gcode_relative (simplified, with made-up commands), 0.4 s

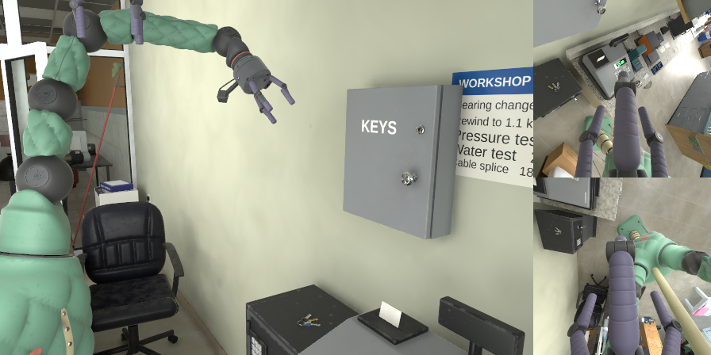R 338 62 775, 0 0 -100, 0 -100 0, 102. L 526 403 656, 63 -32 -71, 46 -58 67, 64. Camera 758 -539 670, -26 95 -18, 96 27 0

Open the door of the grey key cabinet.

T2 G91 G1 X54.9 Y4.3 Z-24.9 A-15.5 B-3.2 C17.3 S64.0
